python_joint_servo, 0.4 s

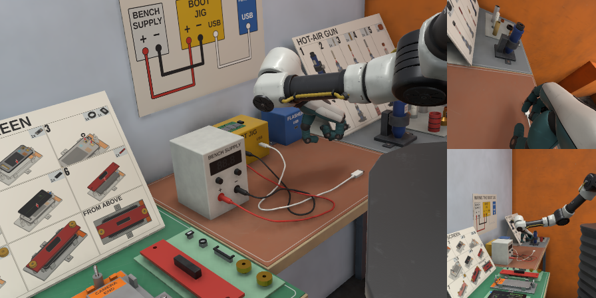R joints 8 48 64 19 -103 138, 251 -676 77, 6 -9 -99, -91 -42 -1, 11, tips 18 29 107, 18 66 108, 7 43 75, -10 40 66, -21 39 59. Torso joints 439. Base. Camera 150 333 514, 29 -87 -40, -96 -28 -9
arm.servo_j([0.134, 0.836, 1.125, 0.335, -1.801, 2.403])
arm.gripper.move(0.011)
arm.move_thumb(0.018, 0.029, 0.107)
arm.move_index(0.018, 0.066, 0.108)
arm.move_middle(0.007, 0.043, 0.075)
arm.move_ring(-0.010, 0.040, 0.066)
arm.move_little(-0.021, 0.039, 0.059)
torso.move(0.439)
base.move(0.000, 0.000, 0.000)

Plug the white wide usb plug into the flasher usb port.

arm.servo_j([-0.005, 0.893, 1.186, 0.556, -1.859, 2.710])
arm.move_index(0.018, 0.065, 0.108)
arm.move_middle(0.007, 0.044, 0.075)
